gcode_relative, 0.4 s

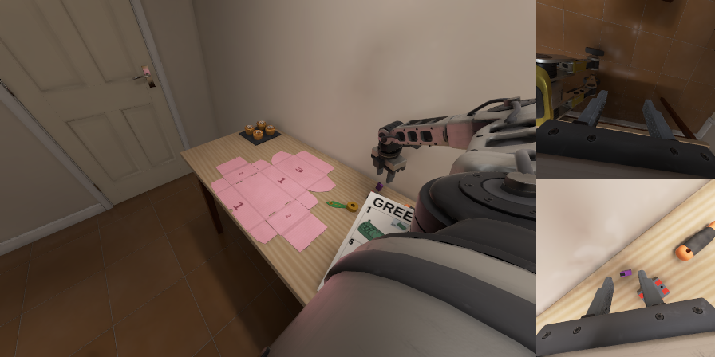R 221 -749 81, -15 -31 -94, -91 42 0, 41. L 330 200 344, 0 0 -100, 100 0 0, 60. Base. Head -40 42. Camera 104 -53 548, 57 -47 -67, -64 -77 0

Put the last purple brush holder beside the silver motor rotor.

T1 G91 G1 X1.0 Y0.4 Z-23.6 A0.0 B0.0 C-0.9 S40.8
